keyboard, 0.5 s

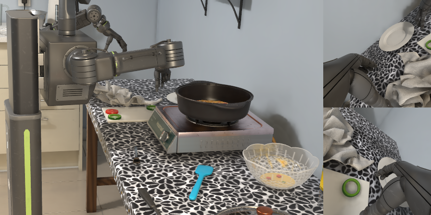R 17 562 2169, -1 100 0, 17 0 99, 76, tips 13 -5 104, 20 83 106, 5 84 105, -9 34 55, -18 33 49. L -194 457 2362, 0 100 0, -93 0 -37, 81, tips 13 10 103, 18 -89 104, 3 -90 105, -11 -90 102, -24 -88 86. Base. Camera 682, 1 29 96, 100 -5 0

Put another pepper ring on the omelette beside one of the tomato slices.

R> a17 f65 w25 q4
